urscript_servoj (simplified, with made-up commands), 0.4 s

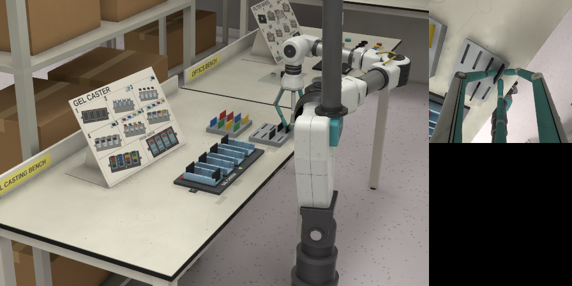R joints 90 125 -83 108 -87 94 -6, 196 -613 944, 0 0 -100, -98 20 0, 18, tips 0 -16 199, 14 8 200, -13 7 199. Torso joints 311. Base. Camera -172 1802 1953, 24 -88 -41, -96 -27 1
servoj([1.5749, 2.1781, -1.4423, 1.8776, -1.5177, 1.6355, -0.0998])
rq_move(228)
set_thumb([0.000, -0.016, 0.199])
set_index([0.014, 0.008, 0.200])
set_middle([-0.013, 0.007, 0.199])
set_torso([0.311])
set_base([0.000, 0.000, 0.0000])

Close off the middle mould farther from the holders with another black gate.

servoj([1.5741, 2.1770, -1.4454, 1.8798, -1.5198, 1.6296, -0.0959])
rq_move(229)
set_base([0.000, 0.000, 0.0002])
